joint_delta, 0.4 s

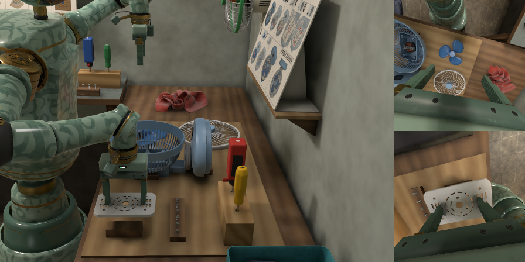R joints 77 84 -82 132 109 -98 -11, 343 -358 100, 0 -1 -100, -100 1 0, 78. L joints 131 55 -95 129 -101 116 -144, 350 210 310, 0 0 -100, 0 100 0, 110. Torso joints 295. Base. Camera 449 -1219 700, 7 90 -43, 100 -6 4

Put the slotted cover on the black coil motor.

R630364504534665349732494 L497501498500498497500500 T502 B500500500
